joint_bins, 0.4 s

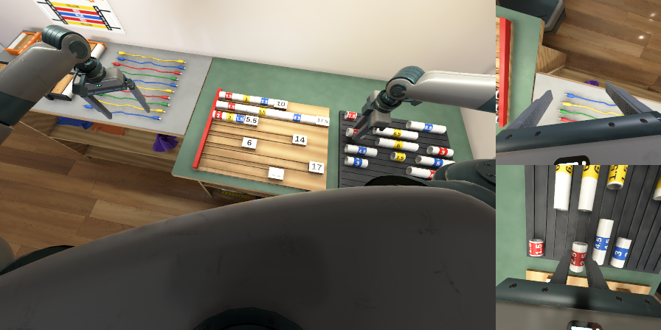R joints 51 81 -83 109 73 -63 -35, 424 -526 866, 0 0 -100, -92 39 0, 32. L joints 62 44 -66 88 70 -92 39, 648 328 948, 0 0 -100, 0 100 0, 128. Torso joints 833. Base. Head -12 68. Camera 111 -14 1533, 37 -8 -93, -21 -98 0

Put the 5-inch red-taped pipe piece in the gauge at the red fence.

142 98 127 146 117 101 173 43 128 128 128 128 128 128 128 255 129 128 128 128 128 128
